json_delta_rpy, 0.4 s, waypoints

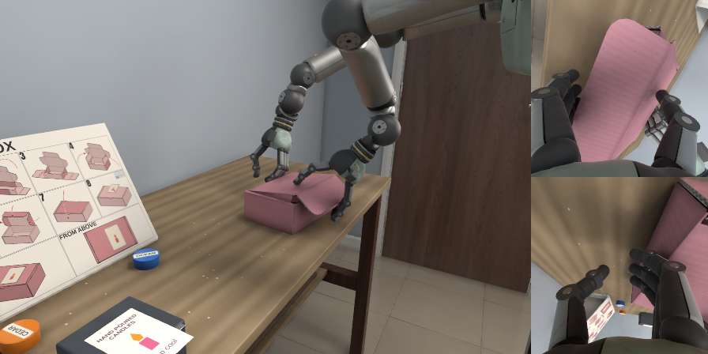R 687 -43 81, 20 35 -91, -98 6 -19, 28, tips 0 -24 145, 23 23 147, 0 22 146, -23 23 146. L 494 49 77, 61 15 -78, 75 19 63, 112, tips 0 65 145, 23 -64 147, 0 -64 147, -23 -66 146. Base. Camera 243 956 423, 38 -87 -30, -91 -41 2

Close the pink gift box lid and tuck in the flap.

{"right": {"position": {"x": -0.3, "y": 0.0, "z": -0.2}, "grip": 0.26, "thumb": {"thumb_x": 0.0, "thumb_y": 0.3, "thumb_z": -0.2}, "index": {"index_x": 0.0, "index_y": -0.1, "index_z": 0.1}, "middle": {"middle_x": 0.0, "middle_y": 4.2, "middle_z": 0.3}, "ring": {"ring_x": 0.0, "ring_y": 0.7, "ring_z": 0.0}}, "left": {"position": {"x": 18.8, "y": -2.3, "z": 21.7}, "rotation": {"roll": -0.8, "pitch": 2.0, "yaw": 0.2}, "grip": 0.89, "thumb": {"thumb_x": 0.0, "thumb_y": 0.2, "thumb_z": 0.0}, "index": {"index_x": 0.0, "index_y": 0.1, "index_z": 0.1}, "middle": {"middle_x": 0.0, "middle_y": -0.3, "middle_z": -0.1}, "ring": {"ring_x": 0.0, "ring_y": 4.5, "ring_z": 2.0}}, "base": {"forward": -0.1, "left": 0.0, "turn_left": 0.0}}
